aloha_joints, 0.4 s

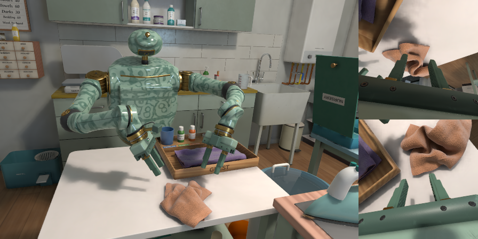R joints 82 22 -58 78 -133 91 -45, 649 -52 82, 23 48 -85, 90 -43 0, 46. L joints 104 27 -94 64 124 -71 -8, 695 125 81, 23 -42 -88, 87 49 0, 45. Torso joints 211. Base. Camera 1315 -214 495, -89 31 -32, 32 95 4
[1.815, 0.478, -1.649, 1.120, 2.167, -1.232, -0.147, 0.41, 1.425, 0.383, -1.010, 1.366, -2.329, 1.592, -0.786, 0.42, 0.211, 0.000, 0.000, 0.000]

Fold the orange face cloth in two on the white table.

[1.794, 0.446, -1.644, 1.077, 2.159, -1.221, -0.166, 0.41, 1.422, 0.346, -1.018, 1.312, -2.334, 1.566, -0.795, 0.42, 0.211, 0.000, 0.000, 0.000]
